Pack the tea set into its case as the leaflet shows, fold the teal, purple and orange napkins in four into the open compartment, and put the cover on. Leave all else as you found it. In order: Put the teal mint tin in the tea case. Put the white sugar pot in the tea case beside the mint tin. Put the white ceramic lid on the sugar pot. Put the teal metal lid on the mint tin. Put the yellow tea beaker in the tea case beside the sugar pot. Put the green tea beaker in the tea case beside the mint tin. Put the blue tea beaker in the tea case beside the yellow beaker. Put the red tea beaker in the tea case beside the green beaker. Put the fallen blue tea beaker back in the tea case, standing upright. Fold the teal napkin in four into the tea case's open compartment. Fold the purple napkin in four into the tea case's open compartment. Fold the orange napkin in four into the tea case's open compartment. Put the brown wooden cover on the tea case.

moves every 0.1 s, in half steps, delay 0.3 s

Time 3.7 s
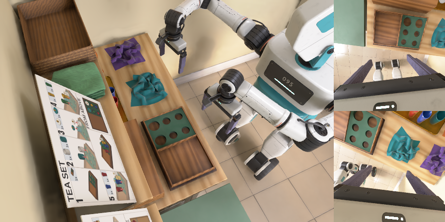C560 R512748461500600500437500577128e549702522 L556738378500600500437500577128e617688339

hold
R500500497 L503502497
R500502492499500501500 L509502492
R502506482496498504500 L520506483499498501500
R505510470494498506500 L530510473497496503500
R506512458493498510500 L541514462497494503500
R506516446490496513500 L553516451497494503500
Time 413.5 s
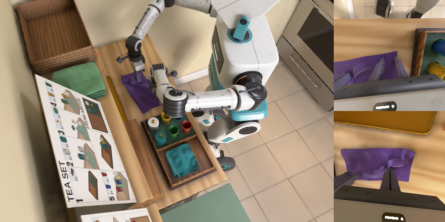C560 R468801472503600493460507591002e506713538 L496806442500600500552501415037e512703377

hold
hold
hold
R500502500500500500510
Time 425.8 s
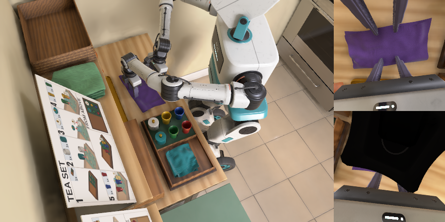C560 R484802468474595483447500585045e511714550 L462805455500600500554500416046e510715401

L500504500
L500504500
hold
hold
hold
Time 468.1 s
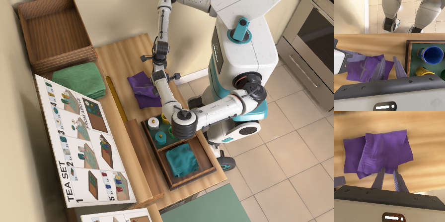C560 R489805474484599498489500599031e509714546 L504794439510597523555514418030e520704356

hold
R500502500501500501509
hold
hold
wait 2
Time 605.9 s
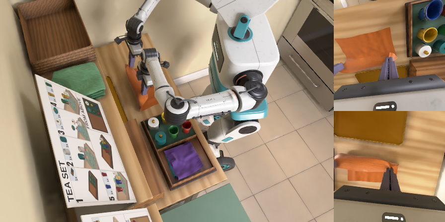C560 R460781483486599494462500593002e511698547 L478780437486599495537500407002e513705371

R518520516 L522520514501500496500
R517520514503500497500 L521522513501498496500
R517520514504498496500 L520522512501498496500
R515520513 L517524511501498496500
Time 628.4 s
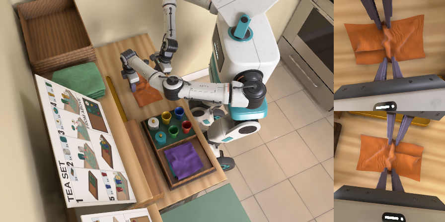C560 R487805472465592484459500591015e513714553 L461806461500600500541500409017e512724408

hold
L500508500500500500500
hold
R500506503500500497497 L500508500500500500496
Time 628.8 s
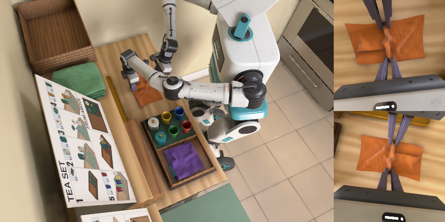C560 R487805472465592484459500591012e512714552 L461806461500600500541500409013e512724408

R500508503500500497504 L499508499500500500504
R499508501501500499492 L499508499500500500490
hold
L501508499500500500495
L501508499500500500495
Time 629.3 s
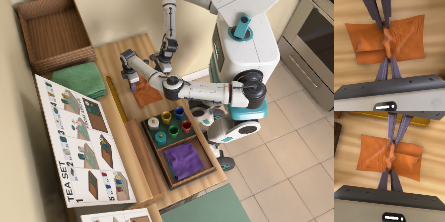C560 R487805472466593484459500591010e513714553 L461806461500600500541500409012e512724408

R501506501 L499508499501500499495
hold
hold
hold
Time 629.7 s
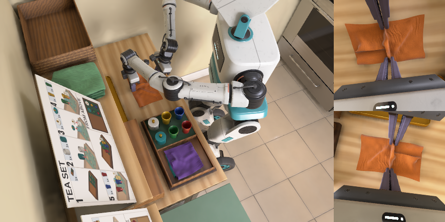C560 R487805472466593484459500591003e512714552 L461806461499600500541501409011e512724407

R500508503
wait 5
R501504501 L501506499
R501502501 L501502499
R499498501 L501500499499500499500
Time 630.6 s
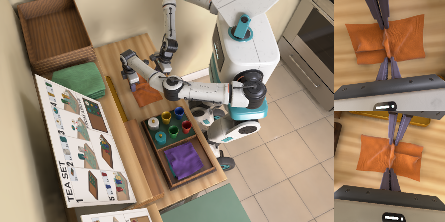C560 R487805472465592484459500591003e512714553 L461806461500600501541501409011e512724407

R499494501 L501496499
R500488500 L503490500
R503484500 L503486500
R503482500 L503482500499500501500
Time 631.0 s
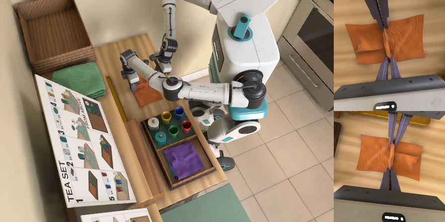C560 R487804472466593485459500591003e512714553 L461805460500600500541500409010e512724407

R504482499 L504480499
R506480497 L504478499
R506478497 L506478497
R506478500 L506478497
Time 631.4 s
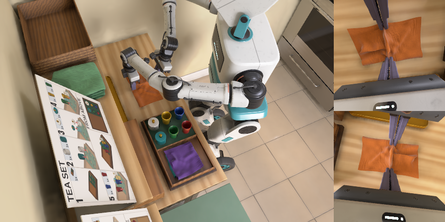C560 R487801473466593485459500591003e513712553 L461803461500600500541500409004e512722406

R507478499 L507478499
R507476499 L507478499
R507478499 L506478497
R504482499 L504482499
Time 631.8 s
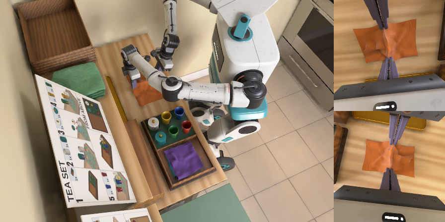C560 R489796472466593485459500591003e513710554 L463797460499600500541500409004e511719403

R503486497 L504486499
R501490499 L503490497
R501494499 L501494499
hold
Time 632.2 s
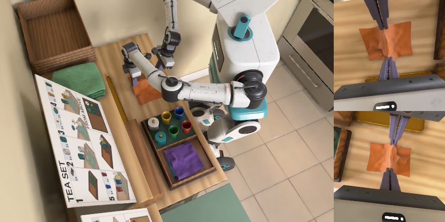C560 R490792472466593485459500591003e513708554 L464793460500600500541500409004e510716401

hold
L500500500
hold
R501500501
R501498501 L500498500
R501494499 L501494499
R501488496 L503488497
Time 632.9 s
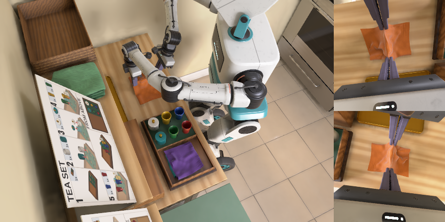C560 R490790471466593485459500591003e513707554 L464792460500600500541500409004e510716401

R506482494500502500500e497484491 L503482494
R507476493 L504474493
R506472492 L507470493
R507470490 L507470493
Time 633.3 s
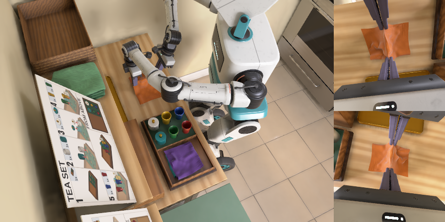C560 R491789471466593485459500591003e513706554 L465790459500600500541500409004e510715400

R507468490 L507468493500500497500
R509468492 L507466490
R507466493 L507466490500498500500
R504466493500496500500 L509466489500496500500
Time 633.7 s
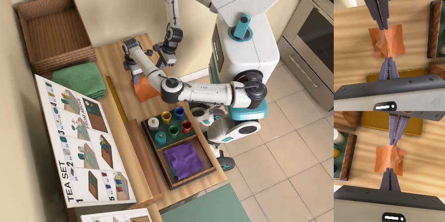C560 R492783470466593485460500592003e513702553 L466784458499600500541500409004e510711397

R504466493500492500500 L510466487500494500500
R503464494500490500500 L509464486500490500500
R503462494500488500500e510474507 L509462486500488500500
R504462496501488499500 L509462483499488499500
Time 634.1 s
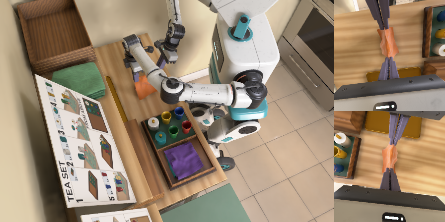C560 R494776468466593485459500591003e513699552 L468777456500600500542500409004e510708394

R503462494500486500500 L510462482499486499500
R503462494500484500500 L511464483500484500500
R500464494499484499500 L510462482500484500500
R500466492500482500500 L513466479501482499500
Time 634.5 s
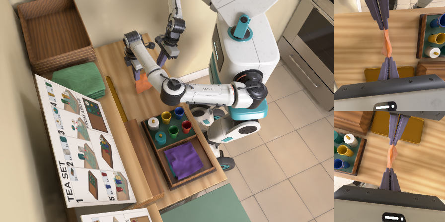C560 R494768467467593482451500587003e515694553 L469769452500600500549500413004e510703389

R500468489500480500500 L514470475500480497500
R502472487500478500500 L516472470499478499500
R500476486500476500500 L519474470500476500500
R499476484500476500500 L519476468500476500500
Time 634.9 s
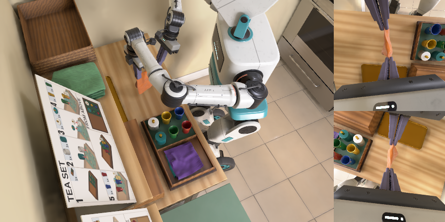C560 R495760465470593478441500580003e517691555 L472761448500600500560500420004e511699384

R500476483500476500500 L519476468499476499500
R502476484500476500500 L519476468499476499500
R502478484500476500500 L520476469500476500500
R502480482500474500500 L520480466500474500500
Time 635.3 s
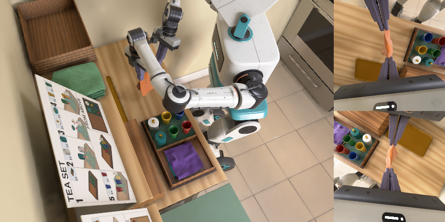C560 R495754462474593473427500569003e518690555 L476755442500600500573500432004e513696377

R500482480500474500500e496494490 L520484466499474499500
R500486477500476500500 L522486468500476497500
R500488477500476500500 L524488468501476499500
R502492476500476500500 L526490466500476500500
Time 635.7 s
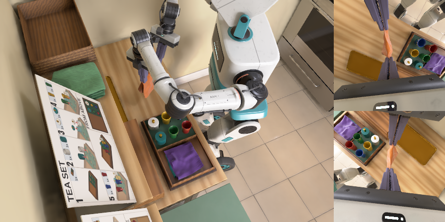C560 R495749459479593469417500556003e517690554 L479750436500600500583500445004e516693369

R502494476499476501500 L524492468500476500500
R503492475499476501500 L524492468499476499500
R500492475500476500500 L523494469499476499500
R500494480500480500500 L520494472500480500500
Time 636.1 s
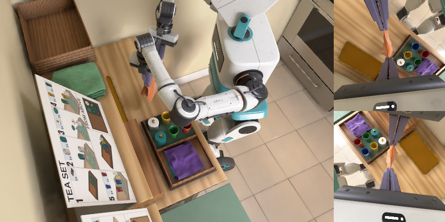C560 R495746454486593466407500537003e515690551 L485747427500600500593500464004e519691361

R502496484500484500500 L516496479500484500500
R500496489500488500500 L511496486499488499500
R501498493 L506498492499494499500
R500500497500498500500 L501500496
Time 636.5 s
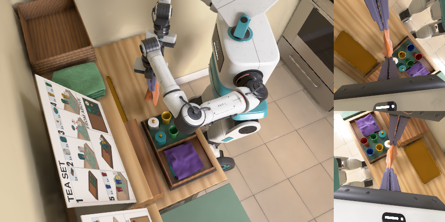C560 R496745448492593464402500521003e512691547 L490746421500600500598500480004e523691354

hold
hold
hold
hold
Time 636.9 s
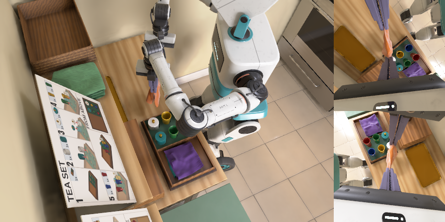C560 R496744447494593463401500515003e511691545 L491745419500600500599500486004e525690352

hold
hold
hold
hold
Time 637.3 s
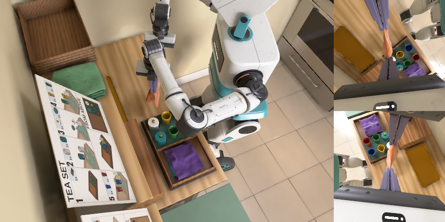C560 R496744447494593463401500515003e511691545 L491745418500600500599500486004e525690352

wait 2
B500500504
B500500515
B500500530
R500500497500498500500 L501500496500498500500 B500500544
B500500555
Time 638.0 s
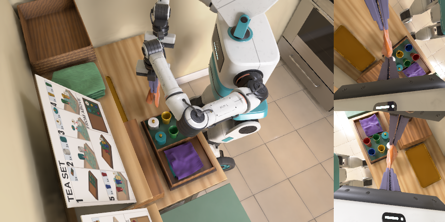C560 R496744446495593463401500514003e511691545 L492745418500600500599500486004e525690352

B500500564
R501500499 B500500570
B500500573
L501500499 B500500572
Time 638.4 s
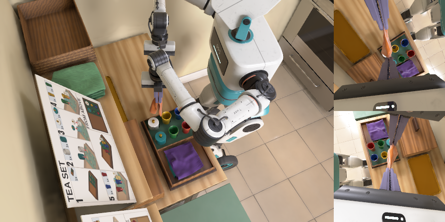C560 R497744434499593463400500502003e501691534 L497745405500600500600500499004e538690344

B500500567
B500500560
B500500551
L499500501 B500500539
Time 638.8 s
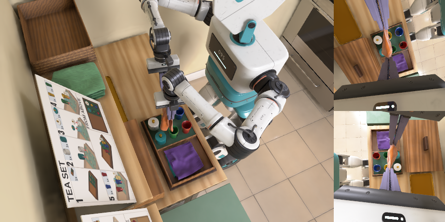C560 R505744411508593464403500478003e486691511 L512745383500600500597500523004e563690334

R499500501 L499500501500500500500 B500500524
B500500510
R497500503 L499498501
hold
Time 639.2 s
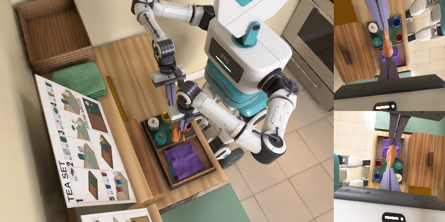C560 R512744398513593465407500464003e478691493 L523745372500600500593500536004e583690330

hold
hold
L500500500
hold
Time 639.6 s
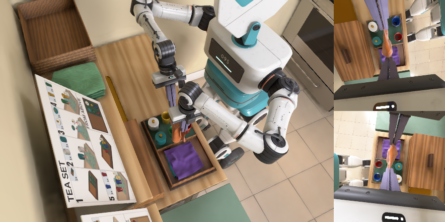C560 R512744398514593465407500463003e477691491 L523745371500600500593500537004e585690330

hold
hold
R500500497 L500500497
R500500492 L500500492
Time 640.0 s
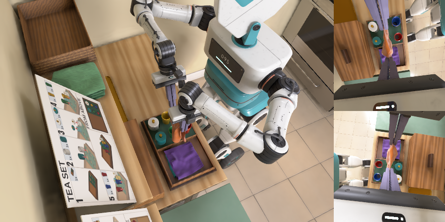C560 R512744398514593465407500463003e477691491 L523745371500600500593500537004e585690330

R500502486 L500502486
R500502480 L502502479
R500502472 L500502472
R499502465500498500500 L500502463
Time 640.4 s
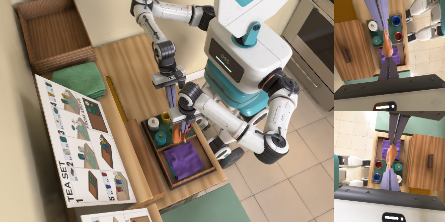C560 R512744397514593465407500463003e477691490 L523745370500600500593500537004e585690330

R499502459 L500504458500498500500
R500502455 L500504455
R500502455501500501500 L500502455
R499502453 L500502455
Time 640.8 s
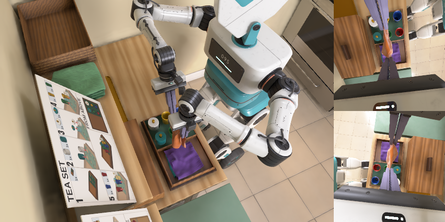C560 R512745390514593466407500462003e478692485 L523746363500600500593500537004e588691328

R499502453 L500504455
R499504456499498501500 L500504455
R498506460 L499506459499498501500
R496508462500498500500e514498466 L498508463
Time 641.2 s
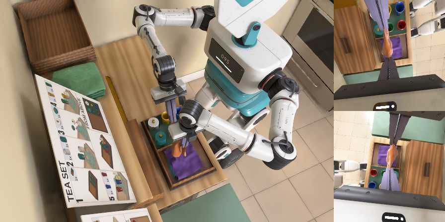C560 R512745380514593467407501462003e480692475 L523746354500600501592500538004e591693326

R493510467 L495510469
R490512473 L490514473
R489518480501500501500 L489518480
R487520484 L489520483500498500500
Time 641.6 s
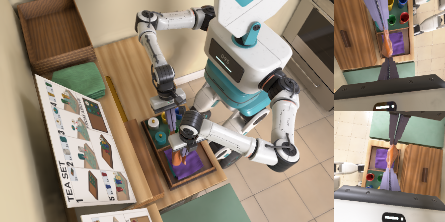C560 R512747371514593467408500461003e483692466 L523748345500600500592500539004e594695325

R489522486 L489520486
R487522487500498500500 L487522487
R486520489 L487522490
R489518489 L489520489
